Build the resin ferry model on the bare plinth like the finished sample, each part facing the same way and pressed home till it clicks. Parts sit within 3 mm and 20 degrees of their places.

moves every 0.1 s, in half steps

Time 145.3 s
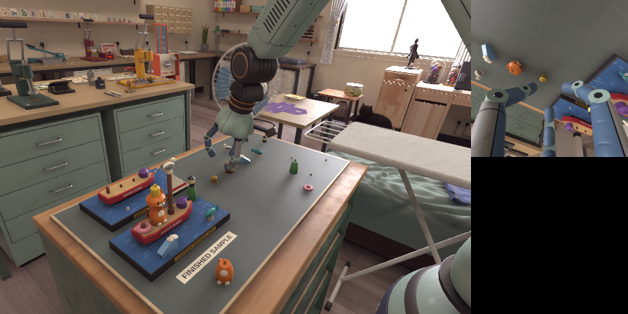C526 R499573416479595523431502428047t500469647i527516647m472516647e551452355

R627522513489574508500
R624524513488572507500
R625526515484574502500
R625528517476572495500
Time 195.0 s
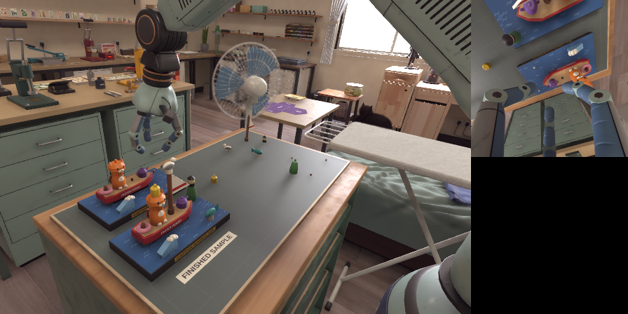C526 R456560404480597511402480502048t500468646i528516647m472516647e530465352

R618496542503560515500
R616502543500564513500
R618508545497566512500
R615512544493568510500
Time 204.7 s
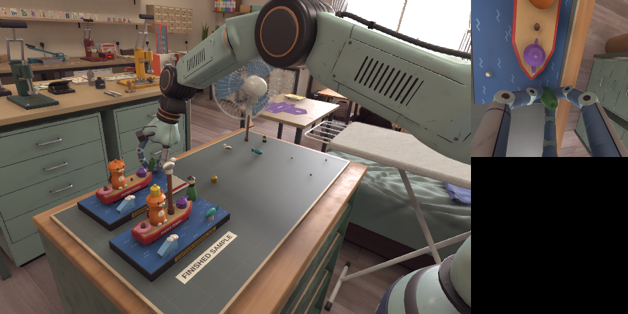C526 R445589427467594498446483582018t500481645i513508645m486509645e524497373

Rt500498500i501501500m499501500
Rt500497500i502501500m498501500
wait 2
Rm500500499
Rt500503499
hold
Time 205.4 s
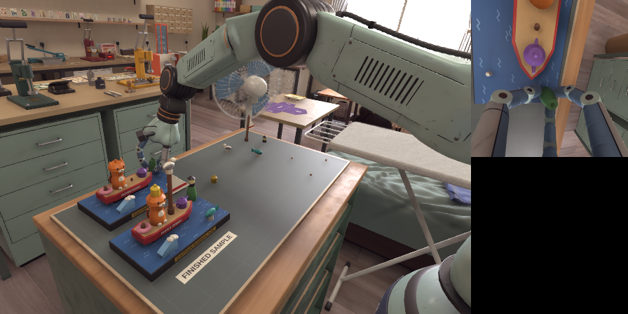C526 R445589426467594498446483582024t500478645i515509646m483511645e524497373

hold
R511472504502498499500t500497501i507504500m495502501
R523442511509494498500t500494501i509505500m494502501
R540420520523482498500i508504500m494502501
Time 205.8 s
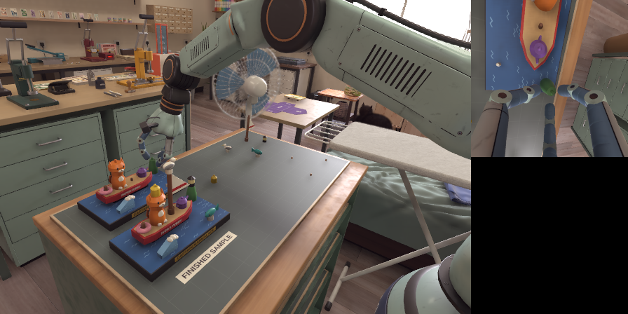C526 R448581428468595502443479579034t500474646i522513646m479513646e526492372

R556420528538468494500t500497501i504502501
R576430539549456489500
R589452546554448485500
R596474553547442483500
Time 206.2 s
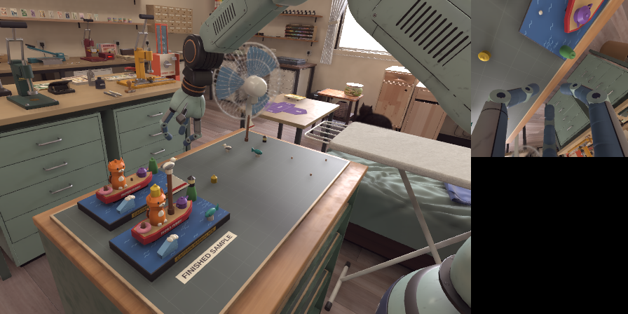C526 R465568438470592526419461544039t500473646i524514647m477513646e535472366

R602488557541436478500
R603504558533436473500
R600516558527436470500
R599526556522438469500
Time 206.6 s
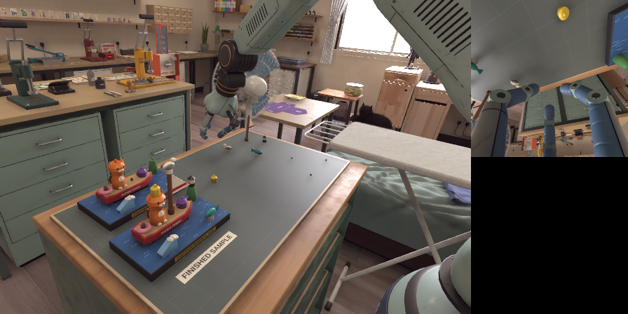C526 R487569451474590534403475492039t500473646i524514647m477513646e545466369

R596532556518438467500
R596536556511436467500
R593538555499436466500
R590542558485438463500
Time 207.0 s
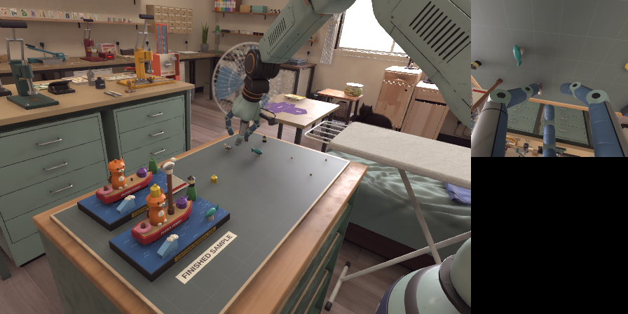C526 R508577463482595527415500447039t500473646i524514647m477513646e551471378

R582542554473442463500
R564536542470452470500
R548528532473464477500
R534520522479478485500
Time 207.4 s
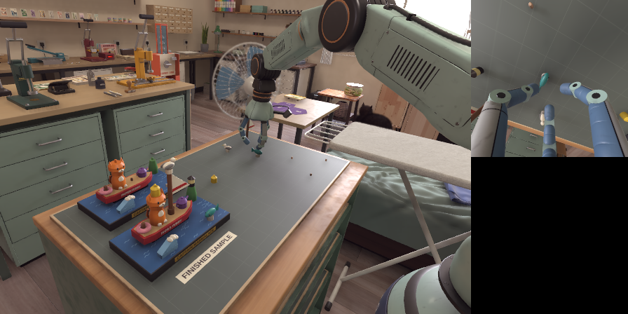C526 R522584471497600504437501422039t500473646i524514647m477513646e554492392

R525512517488488491500
R514508509495494496500
hold
hold
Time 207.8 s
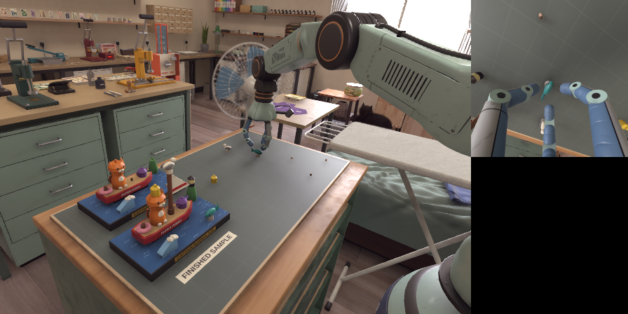C526 R524586473500600500440500420039t500473646i524514647m477513646e555500395

hold
R496512498t500505500i496497500m503498500
R493524498502498499500
R494530499t500505500i496497500m504498500
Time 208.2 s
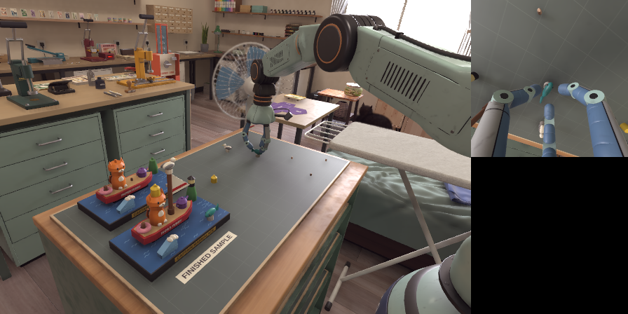C526 R524589472500600500441501419031t500477647i521512647m479512646e554501395

R497526500t500505500i495497500m504498500
R499520498t500505500i495498500m504498500
R500514500t500505500i495498500m504498500
R500508500t500505500i495497500m504498500
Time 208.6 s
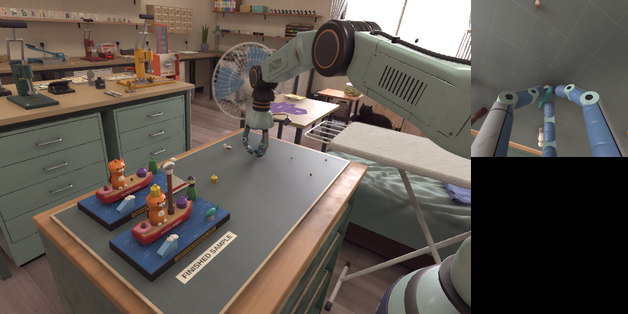C526 R523593472500600500441501419020t500483647i516509647m483510646e554503396

Rt500505500i495497500m504498500
Rt500499500i495497500m504498500
Ri495497499m504498500
Ri499499499m504498500
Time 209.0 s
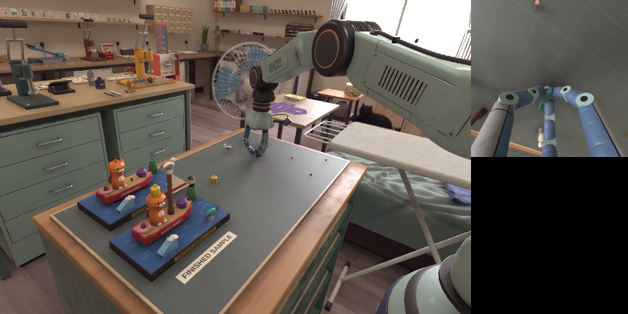C526 R523593472500600501441501419014t500482647i511507647m488507646e554503396

Rm504497500
Rm504497500
Rm504497500
Rt500508497i491495496m508495495
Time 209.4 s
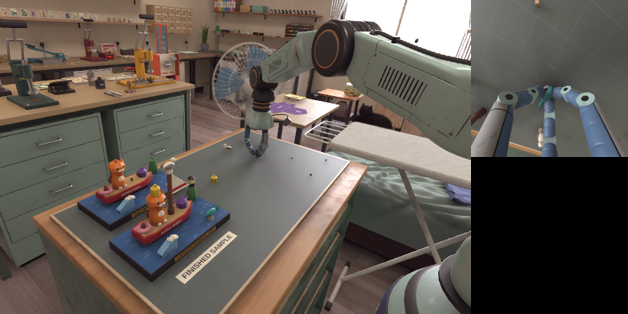C526 R523593472500600501441501419012t500482647i511507646m491506647e554503396

Rt500521488i475486482m523486481
Rt500532479i465480467m534480465
Rt500534476i467479465m534479463
Rt500531478i471480470m531480468
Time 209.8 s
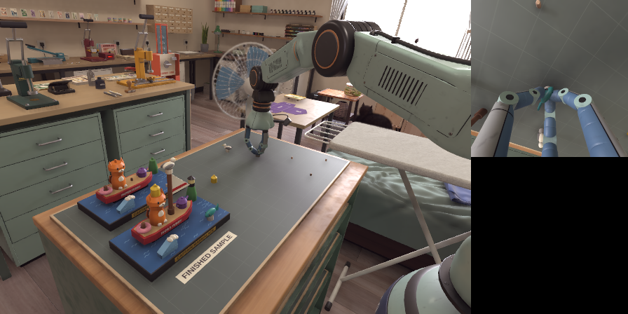C526 R524593472500600501441501419003t500485645i505505643m495504644e554504396

Rt500530480i472481473m530481471
Rt500533477i469479468m532479466
hold
hold
R489482488500504500500i470478468
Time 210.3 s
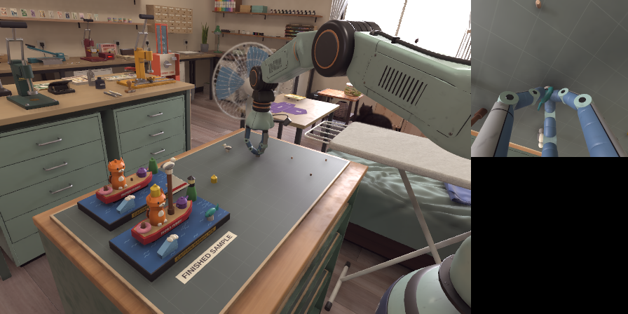C526 R524593472500600501441501419003t500485645i505505644m495504644e554504396

R474466475497512500500
R448464449497530500500
R427474432499546498500t500531478i472479471m529479470
R420480425498554497500t500526483i477482479m523482478
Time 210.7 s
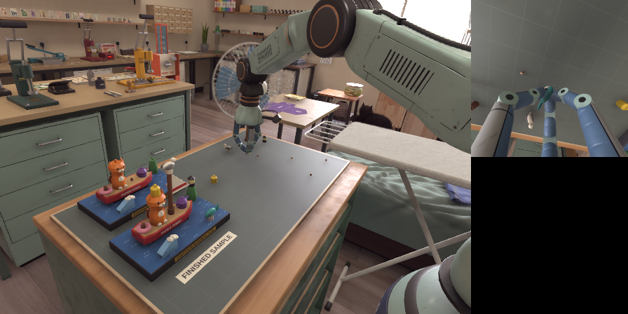C526 R511586461501600499422500437003t500484645i506504644m495504644e549494390

R419484423498558497500t500529481i474480475m526480474
R416486420498558497500t500532478i471479471m529479469
R416488420498558497500t500534476i470478468m531478466
R416490420498558497500m530478467
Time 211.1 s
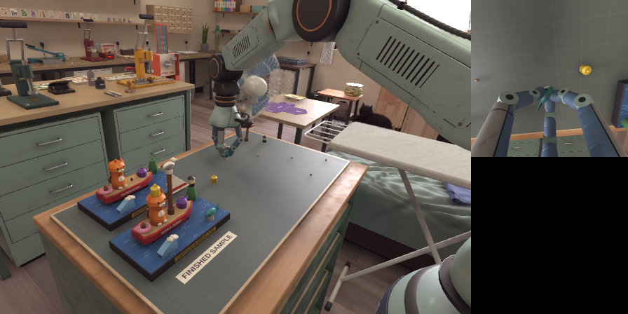C526 R493584443502600497403501476003t500484645i506504643m495504644e539488381

R417492422498558497500
R417494422498558497500t500534475
R416496420498558497500
R417498422499558496500
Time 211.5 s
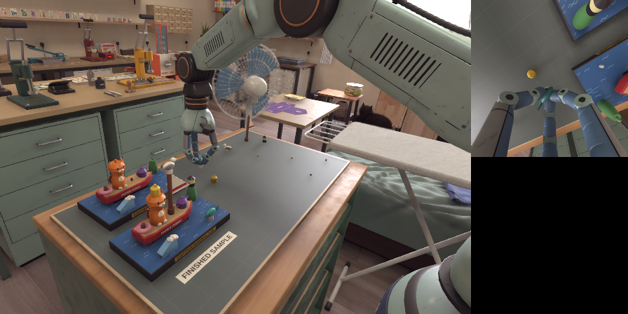C526 R475582426503600494402504519003t500484645i506504643m495504644e530486373

R420500425499556496500i471477469
R430504435499548496500
R442506446498540497500
R456508458499530498500
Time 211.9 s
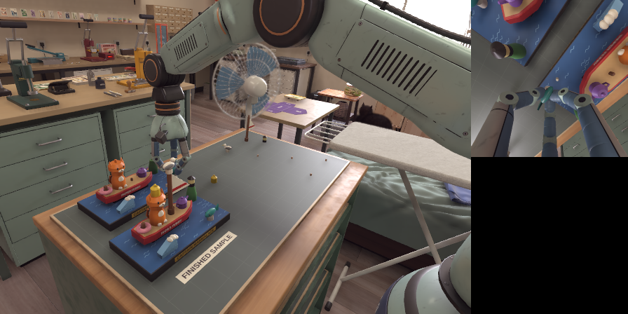C526 R461583412504600492414507551003t500484645i506504644m495504644e522490367

R469510471499518498500
R483506483500508500500t500530480i477479476m524480475
Rt500525484i482482483m519482482
Rt500527482
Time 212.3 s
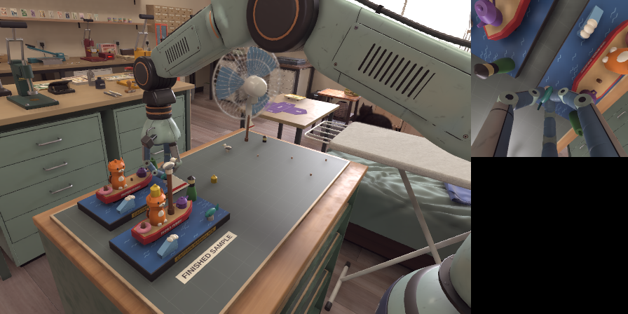C526 R457584409504600492417507556004t500484646i506504644m495503644e520491365

hold
hold
R500502503499500498500
R500504503498500497500
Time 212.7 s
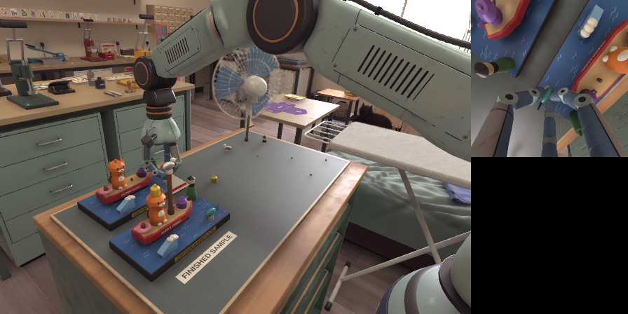C526 R457585409504600492417508556004t500484645i506504644m495504644e520492365

R500506503499500496500t500529481i483481483m519482482
R498506504499500496500
R498506501
R500508500
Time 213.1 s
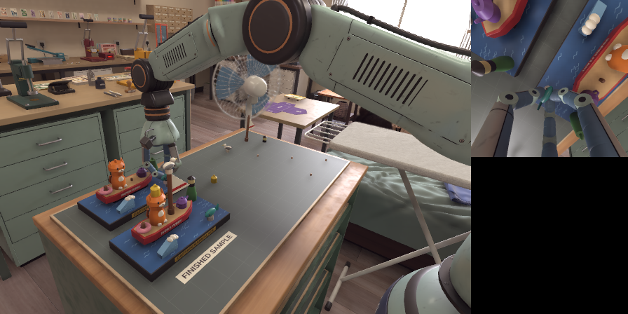C526 R457586409507599491418511556004t500484646i506504644m495504644e519496366

R500510500i483481484m518482483
R500512500
R500510500
R500510500
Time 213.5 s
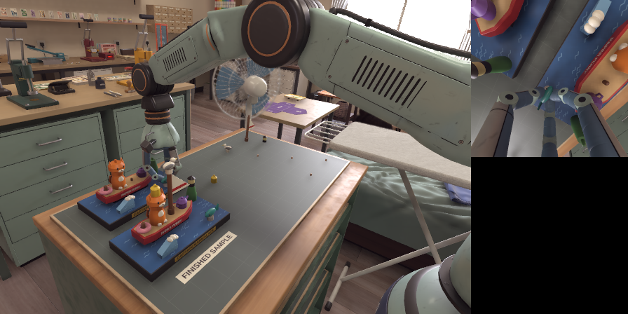C526 R457588409506599491418511556004t500484646i506504644m495504644e518497366

R500510500
R500510500t500530480i484481484m517481483
R500514500t500533477i480479480m521480479
R498516501t500534475i477478476m524478475
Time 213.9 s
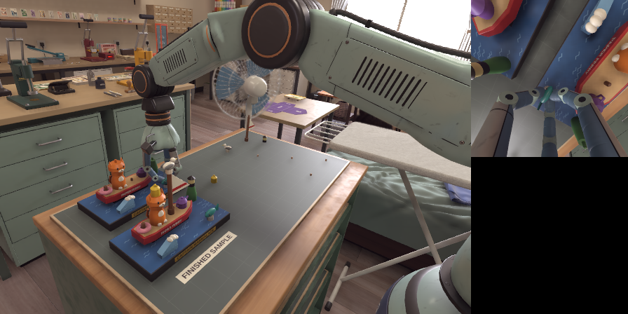C526 R457589409506599491418510556003t500484646i506504644m495503644e518497366

R498520501t500535474i474476471m527477470
R498524501i474477472m527477471
R500528500t500533477i467481466m533481465
R500532500
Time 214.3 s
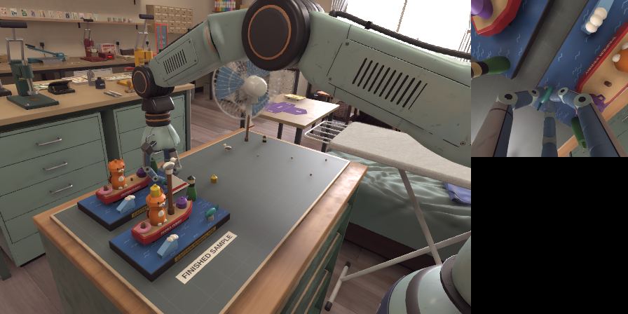C526 R457589409506599491418510556003t500484645i506504643m496503643e518498366

R500536500
R498538501
R498504501
hold
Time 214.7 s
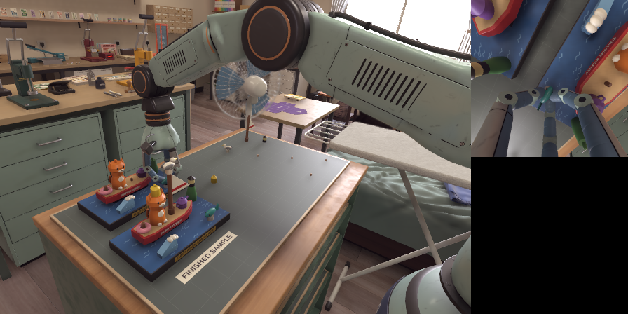C526 R457589409507599490418511556003t500484645i506504643m496503643e518498366

hold
hold
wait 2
R500502503
R501498502
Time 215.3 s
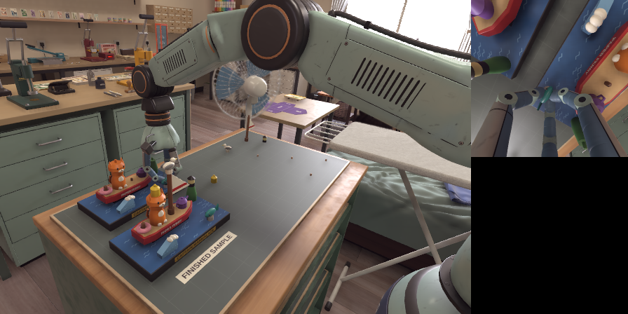C526 R457589409507599491418511556003t500484645i506504643m496503643e518498366

R500498500
R500498500t500531480i469481469m531481468
Rt500528483i472483474m528483473
Rt500525486i475484478m526484477
Rt500521489i479487483m522487482
Rt500508497i492495495m508495495
Rt500499500i501500500m499500500
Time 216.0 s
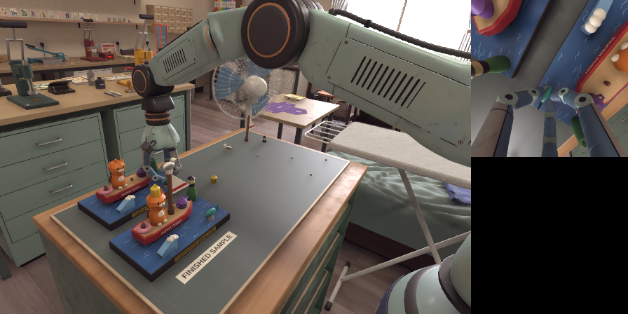C526 R457589410506599491418510556005t500483646i507505644m495504644e518497366

R500500500t500497500i502501500m498501500
Rt500496499i503502499m496502499
Rt500493500i510505501m489506501
Ri510505502m489506502
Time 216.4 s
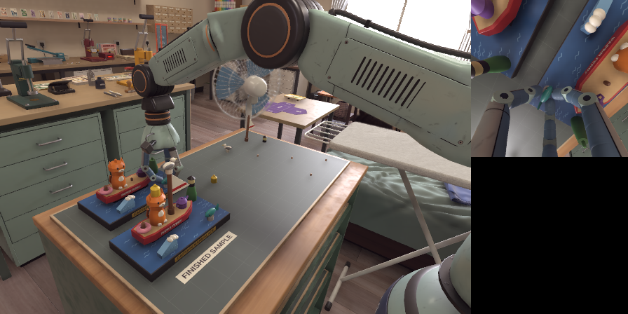C526 R457589410506599491418510556019t500476646i513508644m488508644e518497366

Rt500499501i509504503m491505503
Rm495502502
Ri503501501m497501501
hold
Ri502501500
hold
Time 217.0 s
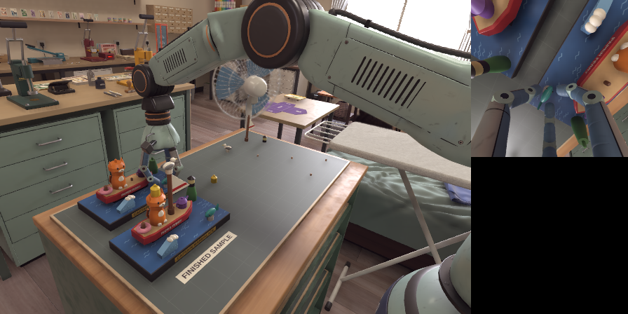C526 R457589410506599491418510556029t500477647i519511646m480512647e518497366

R501496502t500501500i499500500m502499500
R505476514501494502500i500501501m500499500
R511456529502484503500
R515452537506454511500
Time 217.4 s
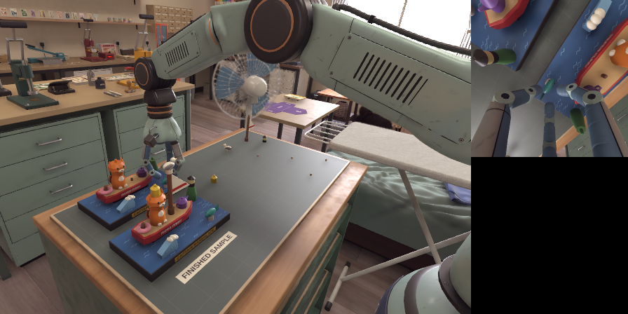C526 R459583413506600492414509551028t500478647i519511647m481511647e520495367

R516462535510422517500
R515466534517408517500
R515470531521406515500
R514472529523404511500
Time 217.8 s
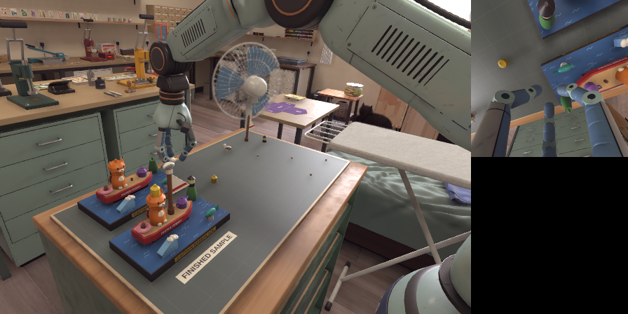C526 R462576421495600505401495490028t500478647i520512647m481511647e526482366

R514474529524402509500
R514476529529404506500
R514478529531406502500
R511478529536406498500
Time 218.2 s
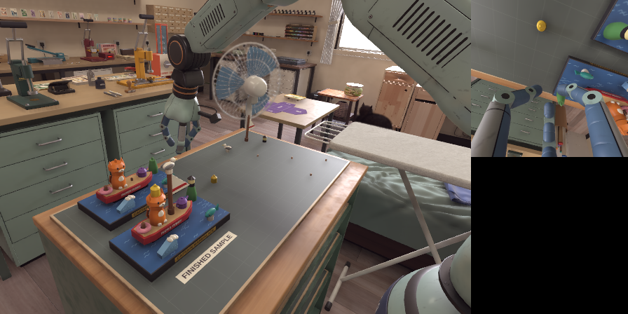C526 R464570427483597518432501427028t500478647i519512647m481511647e532472364

R511480529539406496500
R513482530540408493500
R513482530542412489500
R510484527539424489500
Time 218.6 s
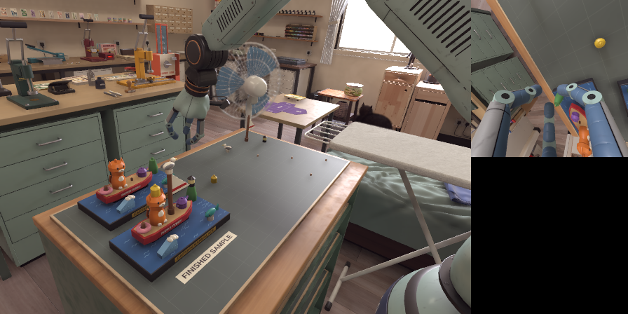C526 R467566434471590531493530405028t500478647i519512647m481511647e537466362

R511488524534438489500
R509496526524458492500
R508502524515476494500
R503502515
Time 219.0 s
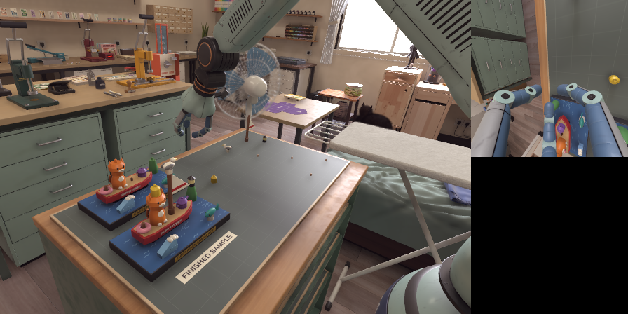C526 R468564440465586537526547416028t500478647i519512647m481511647e540465363

R499500506502498499500
hold
hold
hold
B500498500
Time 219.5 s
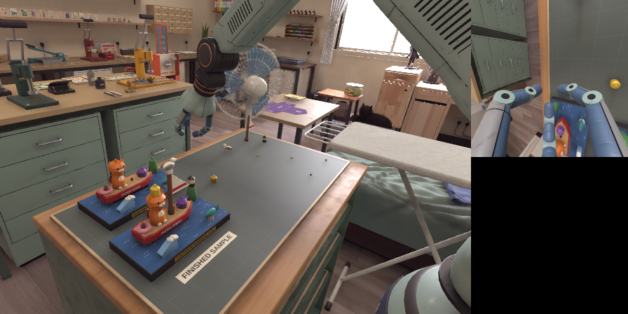C526 R468564441465586538528548417028t500478647i519512647m481511647e540465363

B500494500
B500489500
B499485500
B499481500
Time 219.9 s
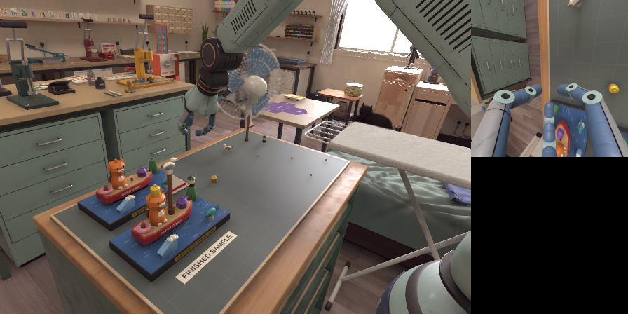C526 R471564444465586538528548417028t500478647i519512647m481511647e542465367

R503500500 B499477500
B500474501
B500471501
B499468500
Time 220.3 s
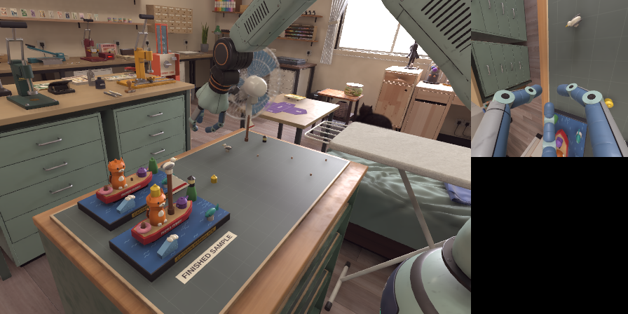C526 R478564452465586538528548417028t500478647i519512647m481511647e549465375

B499466500
B499464500
B499463500
B499462501
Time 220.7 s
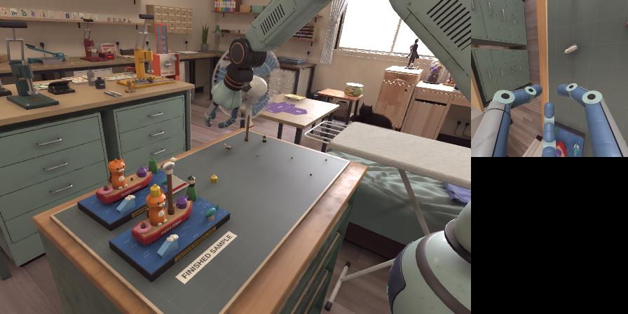C526 R487564465465586538528548417028t500478647i519512647m481511647e559465387

B499462501
B499462500
B499463500
B499465500
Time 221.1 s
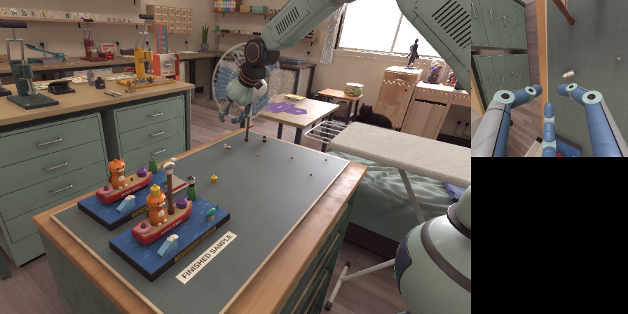C526 R497564478465586537528548417028t500478647i519512647m481511647e569465400

B499466501
B499469501
B499472500
B499474500
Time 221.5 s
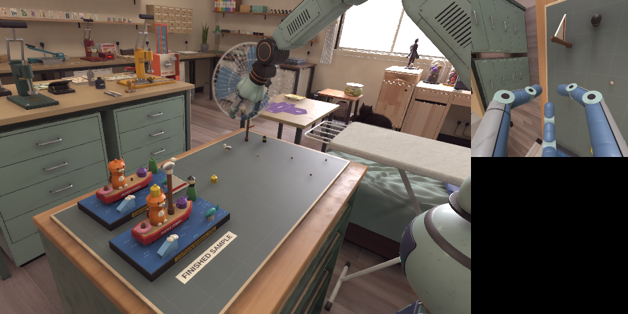C526 R506564488465586537528548417028t500478647i519512647m481511647e577465411

B500478500
B500482500
B500485500
B499490500
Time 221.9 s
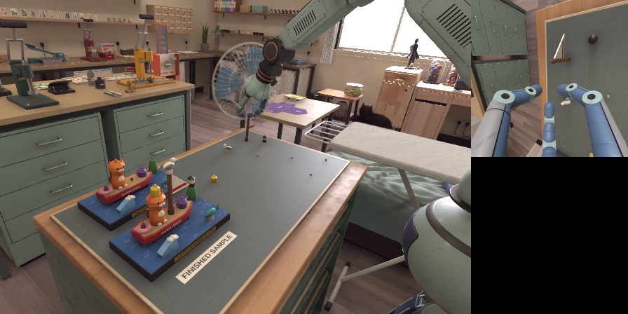C526 R511565495465586537528548417028t500478647i519512647m481511647e583465418

B499495500
hold
hold
hold
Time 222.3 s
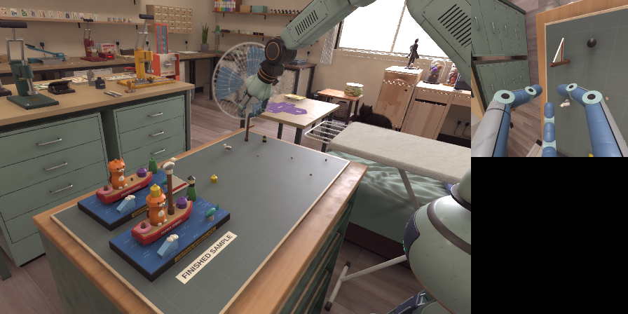C526 R512564495465586538528548417028t500478647i519512647m481511647e583465418

hold
hold
hold
R505492516492500489500
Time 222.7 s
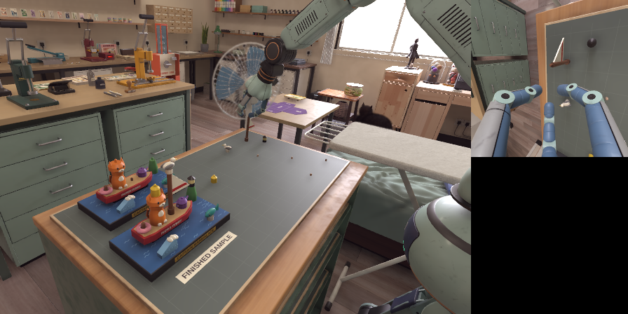C526 R512564496465586537528548417028t500478647i519512647m481511647e583465418

R509486533483502477500
R513500545478504469500
R514516547478504467500
R513526538483502473500
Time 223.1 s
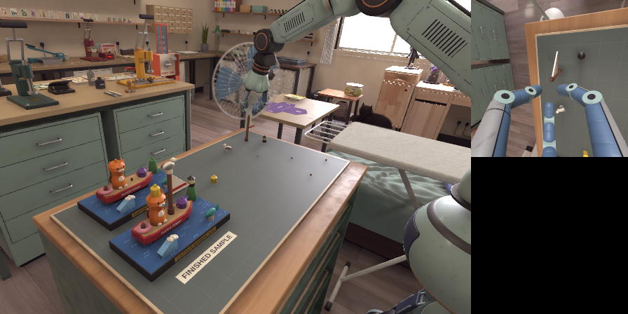C526 R515565504484596525534529410028t500478647i519512647m481511647e579478427

R509524526489502481500
R505514514494500492500
hold
hold
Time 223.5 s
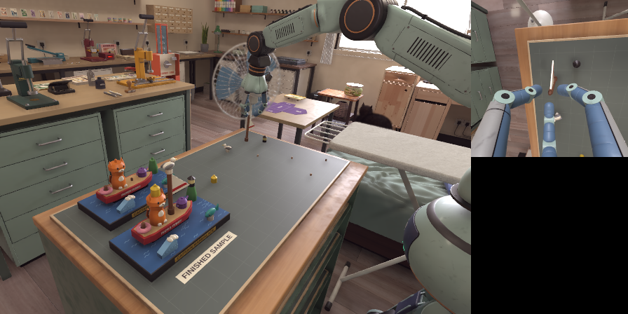C526 R516568507492598519536521409028t500478647i519512647m481511647e576488431

hold
hold
hold
R495514496500496500500t500505500i495497500m505498500
R491526494502490499500
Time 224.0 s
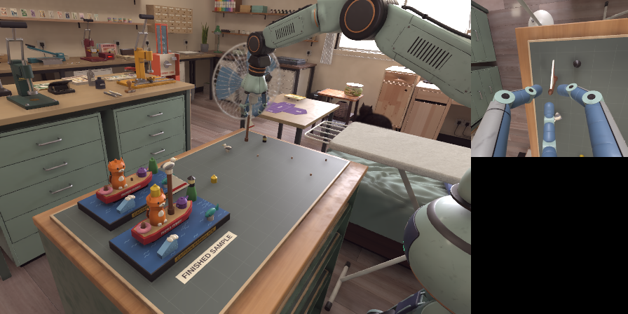C526 R516569507492598519537521409027t500479647i519511647m481510647e576488431

R493528498t500505500i495497500m505498500
R498526501500498500500t500505500i494496499m505497499
R501522502t500505500m505497500
R501514502t500505500i495497500m505497500
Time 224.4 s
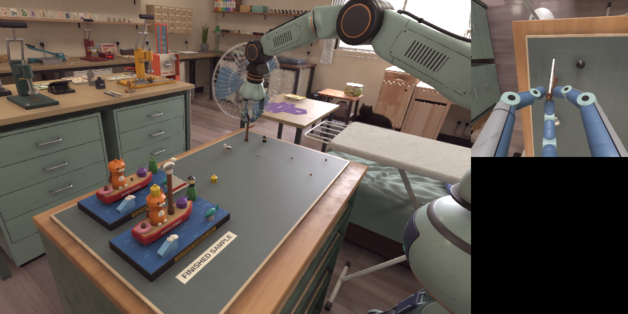C526 R515575506492598519540521411012t500486647i512507647m488507647e575490432

R498506501t500505500i496497500m504497500
Rt500501500i500500499m505497500
Rt500499500i501500500m503498500
Rt500514492i482490489m517491489
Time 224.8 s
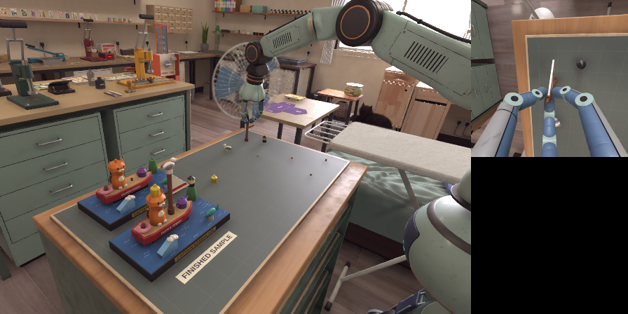C526 R515576507492598519540521411007t500487647i511506647m491505648e575491432

Rt500525485i470483477m527485477
Rt500526483i468482474m528484474
Rm527485476
hold
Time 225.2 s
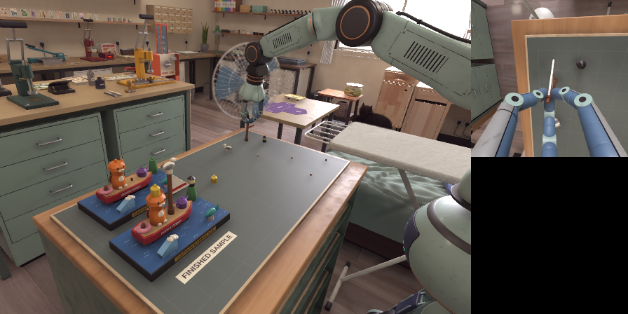C526 R515576507492598519540521411002t500490646i509506646m494503645e575491432

Ri470481474
hold
R499496498
R492472489
R480446473
R461430447501498502500
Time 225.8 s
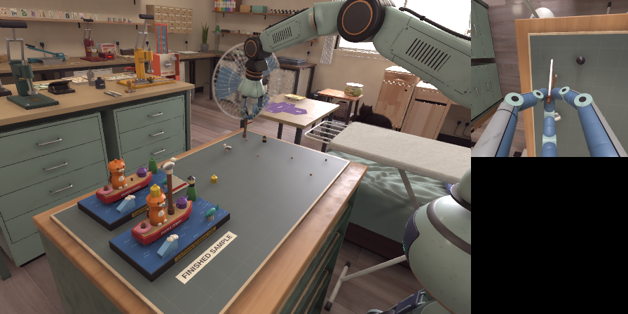C526 R513570504492598519540521411002t500490646i509506646m494503645e575487430

R446428426
R442438424
R446454430500498500500
R458478446
